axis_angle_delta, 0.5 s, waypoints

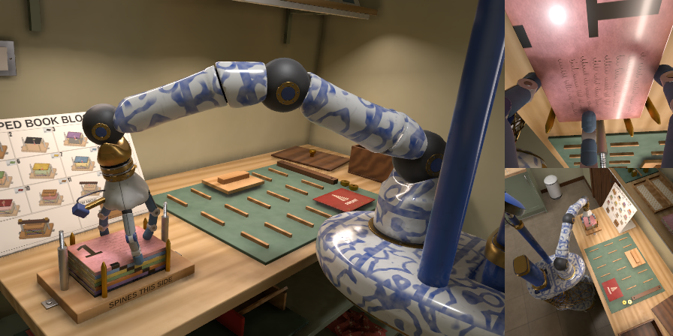R 430 431 84, -2 -27 -96, 82 -56 14, 95, tips 0 -67 147, 73 42 144, -13 8 147. Base. Camera -265 873 508, 64 -71 -31, -72 -69 8

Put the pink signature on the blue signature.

position: 0.0 0.0 0.0; rotation: -0.85 0.53 0.02 0.1; gripper: 10.3; thumb: 0.0 -0.6 0.1; index: 0.4 0.3 -0.2; middle: 0.1 0.0 0.0
base: 0.0 0.0 0.0
